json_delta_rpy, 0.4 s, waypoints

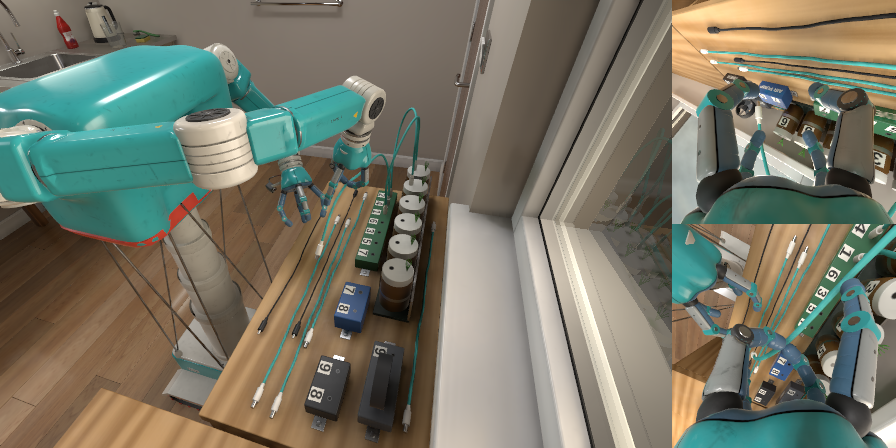R 451 86 229, -18 11 -98, 92 -33 -20, 0, tips 0 -7 112, 76 0 122, 0 7 112, -75 0 122. L 351 54 133, 43 -54 -72, -39 61 -69, 72, tips 0 43 123, 42 0 123, 0 -42 123, -43 0 123. Base. Camera 628 -539 672, -24 72 -66, 96 29 -4

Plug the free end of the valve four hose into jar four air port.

{"right": {"position": {"x": -0.7, "y": 0.1, "z": 0.8}, "rotation": {"roll": -0.2, "pitch": 0.1, "yaw": -0.1}, "thumb": {"thumb_x": 0.0, "thumb_y": 7.9, "thumb_z": -6.3}, "index": {"index_x": -0.3, "index_y": 0.0, "index_z": 0.2}, "middle": {"middle_x": 0.0, "middle_y": -12.0, "middle_z": -9.1}, "ring": {"ring_x": -0.6, "ring_y": 0.0, "ring_z": 0.0}}, "left": {"position": {"x": -18.2, "y": -36.8, "z": 8.0}, "rotation": {"roll": -3.9, "pitch": -1.7, "yaw": -1.4}, "thumb": {"thumb_x": 0.0, "thumb_y": -0.7, "thumb_z": -0.8}, "index": {"index_x": 0.3, "index_y": 0.0, "index_z": 0.0}, "middle": {"middle_x": 0.0, "middle_y": -0.3, "middle_z": 0.0}, "ring": {"ring_x": -0.3, "ring_y": 0.0, "ring_z": 0.0}}, "base": {"forward": 0.1, "left": 0.0, "turn_left": 0.0}}
